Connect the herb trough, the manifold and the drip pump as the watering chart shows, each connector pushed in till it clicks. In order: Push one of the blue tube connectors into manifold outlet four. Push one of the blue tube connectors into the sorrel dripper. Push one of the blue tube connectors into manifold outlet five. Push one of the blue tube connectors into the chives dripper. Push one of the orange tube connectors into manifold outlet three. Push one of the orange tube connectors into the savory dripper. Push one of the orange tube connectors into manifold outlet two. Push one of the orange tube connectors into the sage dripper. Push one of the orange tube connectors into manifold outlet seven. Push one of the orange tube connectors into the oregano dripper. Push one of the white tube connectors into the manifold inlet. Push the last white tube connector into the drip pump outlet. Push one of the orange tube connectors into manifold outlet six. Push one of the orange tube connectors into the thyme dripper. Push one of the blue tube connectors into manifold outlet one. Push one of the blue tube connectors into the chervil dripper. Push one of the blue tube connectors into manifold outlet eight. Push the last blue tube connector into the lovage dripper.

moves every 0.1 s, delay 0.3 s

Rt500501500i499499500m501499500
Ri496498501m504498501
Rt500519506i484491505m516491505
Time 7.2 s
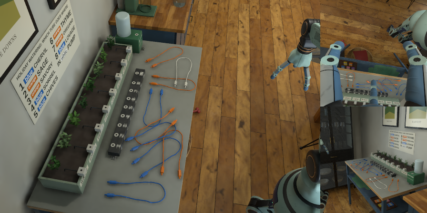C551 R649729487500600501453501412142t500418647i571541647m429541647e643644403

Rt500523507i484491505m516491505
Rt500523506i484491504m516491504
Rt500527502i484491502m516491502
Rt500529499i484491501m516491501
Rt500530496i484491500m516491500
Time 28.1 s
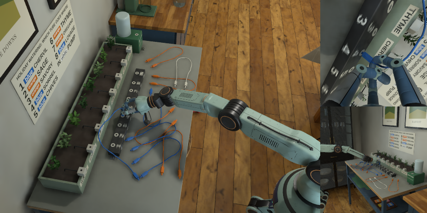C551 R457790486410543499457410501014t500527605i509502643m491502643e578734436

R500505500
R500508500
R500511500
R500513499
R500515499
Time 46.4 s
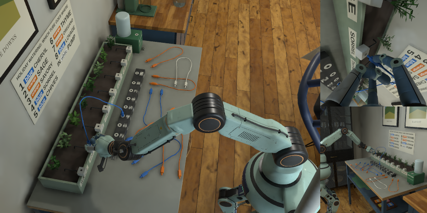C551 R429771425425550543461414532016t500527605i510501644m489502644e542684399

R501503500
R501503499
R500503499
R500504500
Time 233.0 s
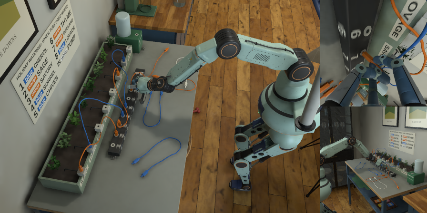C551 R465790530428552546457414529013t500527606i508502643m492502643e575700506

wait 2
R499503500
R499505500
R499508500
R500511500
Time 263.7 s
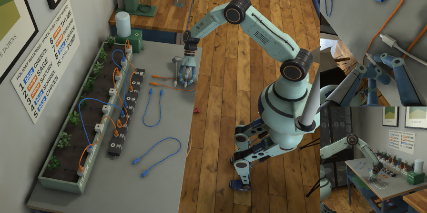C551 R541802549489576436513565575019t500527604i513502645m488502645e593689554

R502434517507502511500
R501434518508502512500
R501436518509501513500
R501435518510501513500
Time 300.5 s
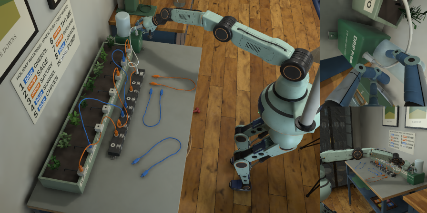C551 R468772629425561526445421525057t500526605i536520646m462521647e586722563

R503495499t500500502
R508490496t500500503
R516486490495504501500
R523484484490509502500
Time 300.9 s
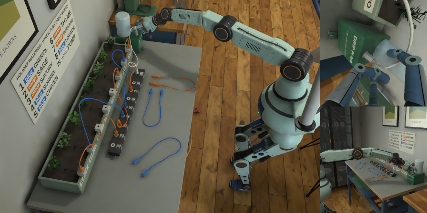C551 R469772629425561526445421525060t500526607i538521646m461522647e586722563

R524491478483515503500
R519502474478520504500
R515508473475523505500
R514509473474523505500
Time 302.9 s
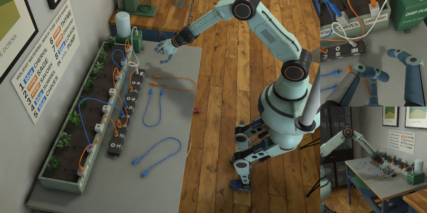C551 R500781579434574514565548558060t500526610i539522646m461522647e596675541

R510521477477521505500
R507528480481517504500
R503528489488510503500
R499522497
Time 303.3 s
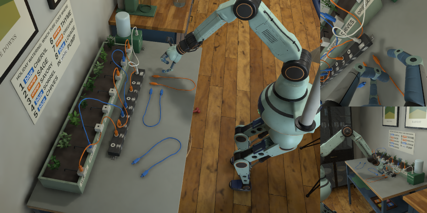C551 R505786568432572509573567512061t500526610i539522646m461522647e596673538

R498513500
R499503500500500500500
hold
hold
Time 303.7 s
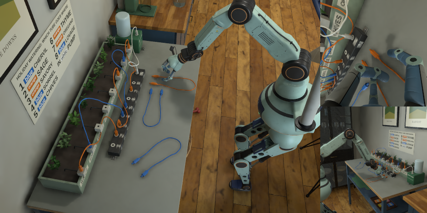C551 R506797564430571507571570493061t500526610i539522646m461522647e592679539

Ri490495501m509495500
Ri494497503m507496502
Ri493497502m507496502
Ri492496501m508496501
Ri490494500m510495500
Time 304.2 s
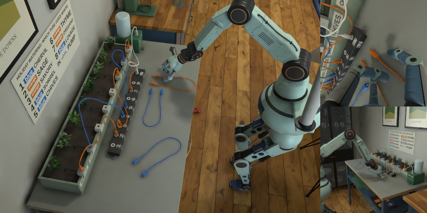C551 R506797564430571507571570493059t500526610i538521646m462521647e591680539

Ri490494499m510495499
Ri490494499m510494499
Ri490494498m509495498
Ri493496499m507496499
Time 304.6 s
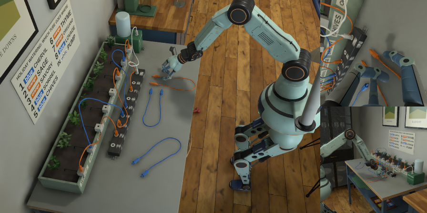C551 R506797564430571507571570493043t500526610i528516648m473516648e591680539

hold
hold
hold
R500501500
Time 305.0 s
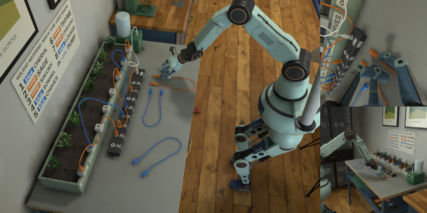C551 R506797564430571507571570493026t500526610i516510647m483510647e591680539

R498502500
R496503500
R495503500
R495503500500499500500
R495503501
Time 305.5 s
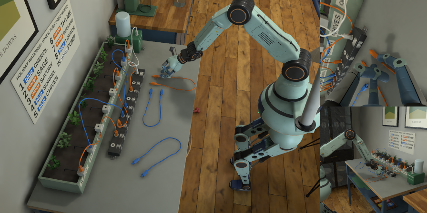C551 R505798564430571507571570493024t500526610i515509647m485509647e591680539

R496503501
R496503500
R495503500
R495503501500499500500
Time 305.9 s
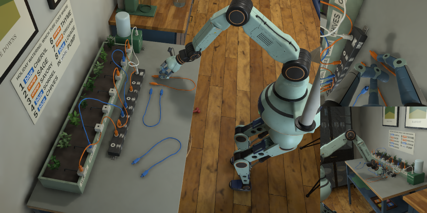C551 R503799564430571507571570494024t500526610i515509647m485509647e590682539

R495504501
R496503501
R496503500
R497503500
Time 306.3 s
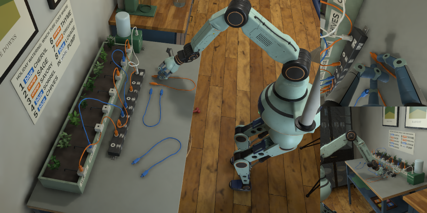C551 R501800564430571506571570494024t500526610i515509647m485509647e589684539

R499504500
R500503500
R500503500
R500503500
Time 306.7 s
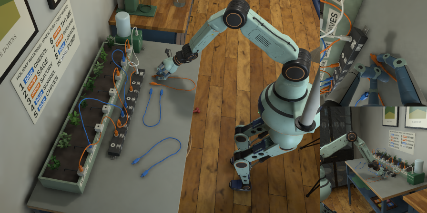C551 R499802564430571506571570494024t500526610i515509647m485509647e588686540

R500504500
R500504500
R500500500i500502500m500502500
Ri500504500m500504500
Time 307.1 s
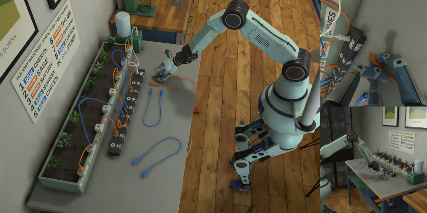C551 R500803564430571506571570494024t500526610i515508647m485508647e587687540

Ri500505500m500505500
R500500500i500505500m501505500
Ri500504501
Rm501503502
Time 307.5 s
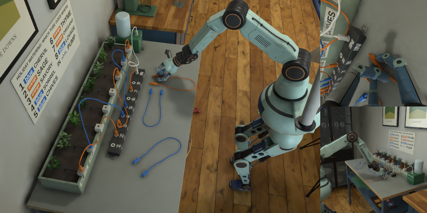C551 R500803564430571506571570494024t500526610i515508646m485508646e587687540

Ri500502502
Rt500502496i493496500m507496500
Ri487491492m513491492
Rt500501497i487492492m513492492
Ri489496493m511496493
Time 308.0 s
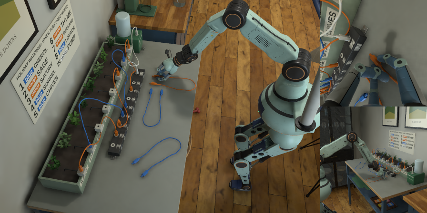C551 R500803564430571506571570494025t500526609i515510647m486510647e587687540

Ri491501496m509501496
Ri492502497m509502497
hold
hold
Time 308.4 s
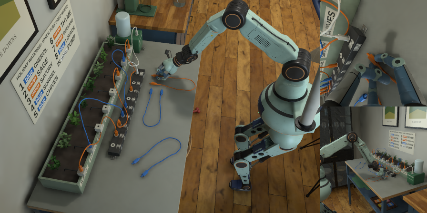C551 R500803564430571506571570494020t500527606i513503645m487503645e587687540

hold
hold
Rt500499497i494500499m505500499
Ri486494492m514494492
Rt500500498
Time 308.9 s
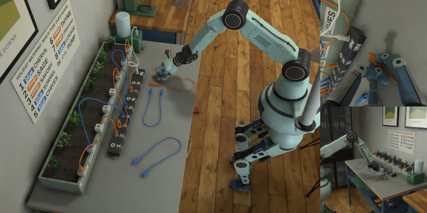C551 R500803564430571506571570494021t500527606i514506645m487506646e587687540

hold
Ri487498494m513498494
Rt500500501
Rt500500502i488499495
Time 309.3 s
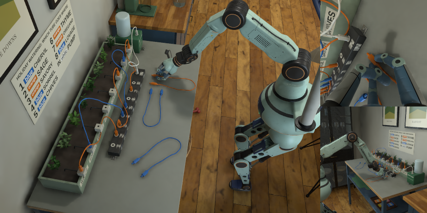C551 R500803564430571506571570494019t500527603i513503644m488503645e587687540

hold
hold
hold
hold
R500487500501500501500t500499497
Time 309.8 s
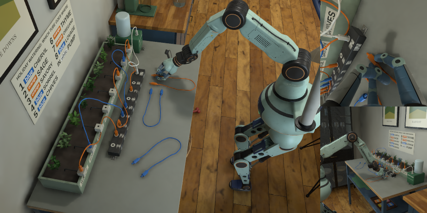C551 R500803564430571506571570494019t500527605i513503644m488502645e587687540

R501472500501500503500
R506455498502499504500t500500499
R510443496503498504500
R515437494503497505500
R518436493503497505500t500500501
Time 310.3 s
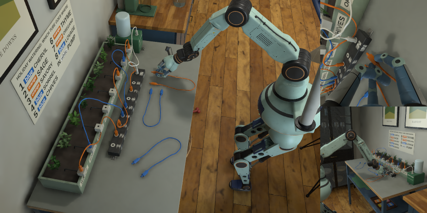C551 R500795564428569507569572495018t500526602i513503644m488502645e589683539

R519437493504497505500
R519437493505497505500
R519437492505496506500
R519437492505496507500
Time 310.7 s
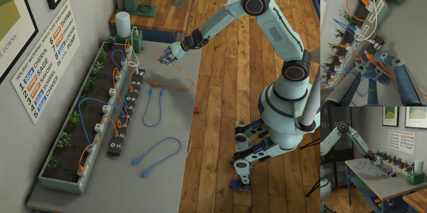C551 R507768562423563507563577501019t500527604i513503644m488502645e604664533

R519438493506497508500
R519438493507497508500
R520437492507497508500
R519438493507497509500
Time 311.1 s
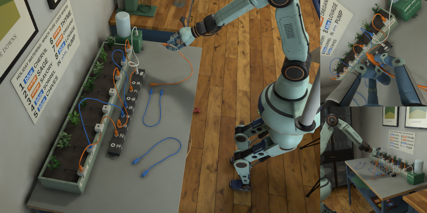C551 R515740558416554508555583511019t500527604i513503644m488502645e623650525

R519439493508498509500
R519438493509498509500
R518437494509498509500
R513440497511497509500
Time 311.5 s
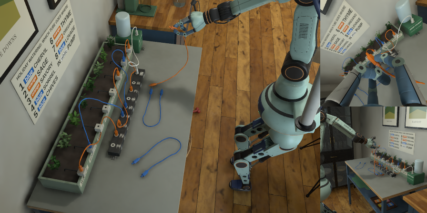C551 R524712555410542510543587523019t500527604i513503644m488502645e643642516

R498454510515495503500
R481470525518494497500
R466495534518493491500
R459514534518493487500
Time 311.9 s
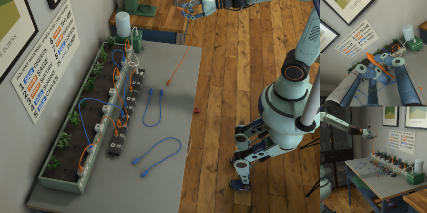C551 R530685553405528512531587538019t500527604i513503644m488502645e661640507

R461524524518492485500
R468528510517490485500
R474532495518488484500
R478534485518487483500
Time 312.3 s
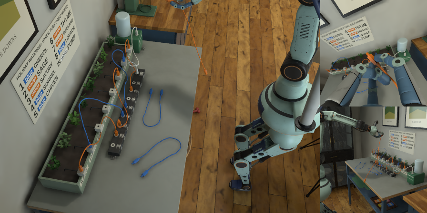C551 R515685567409540511537567564019t500527604i513503644m488502645e647641514

R480535479518488484500
R481536477519488484500
R482535476520487485500
R483536476521487485500
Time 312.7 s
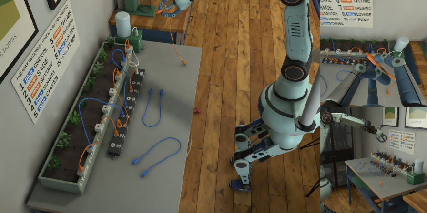C551 R505700564420559509537538585019t500527604i513503644m488502645e633645521

R483536476522488486500
R482537475523488487500
R482537476524487489500
R482536476524487490500
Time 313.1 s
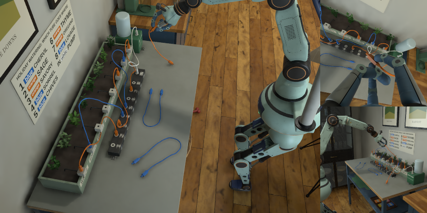C551 R497716554433572515525503597019t500527604i513503644m488502645e622650521

R482537476524486492500
R482538476525486493500
R483538476525485494500
R483537476525484495500
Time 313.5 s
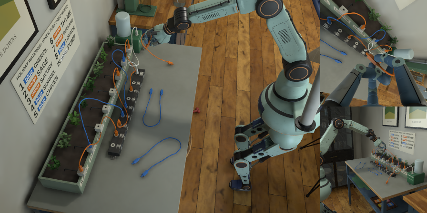C551 R489732544441575530504466594019t500527604i513503644m488502645e609657517

R483537476524483497500
R483538476523483498500
R484537477522482499500
R483537477521481500500
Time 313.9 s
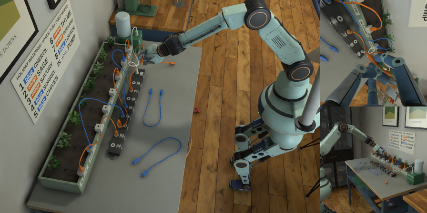C551 R481749534439567542480435573019t500527604i513503644m488502645e598666511

R483537478519480501500
R483539478517479502500
R481544481514480502500
R480548484511482502500
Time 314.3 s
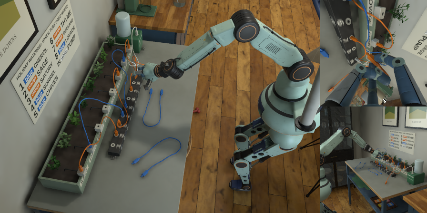C551 R474765523428554544463417541019t500527604i513503644m488502645e588677505

R484539492507489502500
R490525499
R496512502
hold
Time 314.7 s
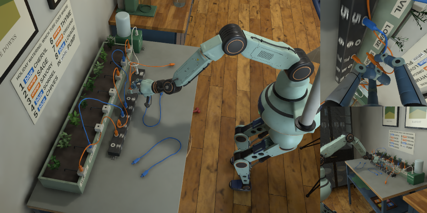C551 R465784515417545532457411513019t500527604i513503644m488502645e579692503

R500500501
hold
R500500500499500499500
R499500500499500495500
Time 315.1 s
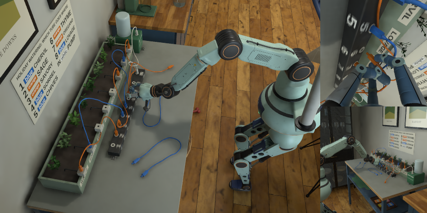C551 R463789515416543531458410511019t500527604i513503644m488502645e576699503

R499500501498500491500
R499500501497500489500
R499500500497500489500
R500500499498500493500
hold
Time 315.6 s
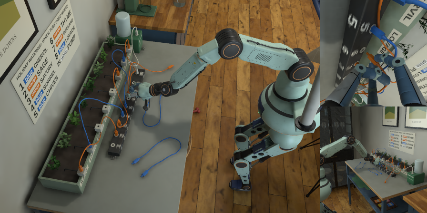C551 R463789515419550531452413513019t500527604i513503644m488502645e576698504

R500500500
hold
hold
R500502500
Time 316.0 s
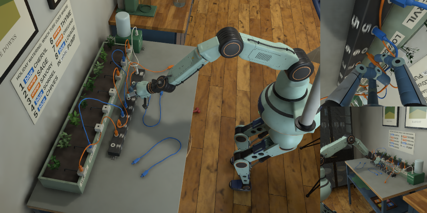C551 R463789515424559529443419515019t500527604i513503644m488502645e576697504

R500505500
R500505500
R500504500
R500503500
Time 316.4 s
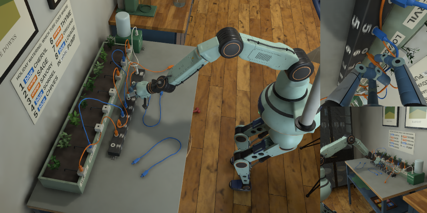C551 R463790515425559529443419515019t500527604i513503644m488502645e576697504

R500504500
R500504500
R500505500
R501505500t500500498
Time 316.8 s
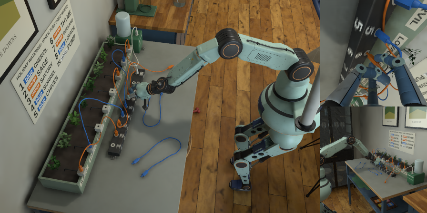C551 R463792515425559529443419515019t500527604i513503644m488502645e576698504

R501505499
R501506499t500500499i489497494m511497494
R500507500i490496494
R500507500t500500501
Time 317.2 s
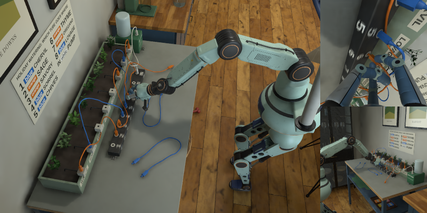C551 R463793515424558529443419515017t500527603i512504644m490503645e575699504

R500507501i490494494
R500500500
R500500499
hold
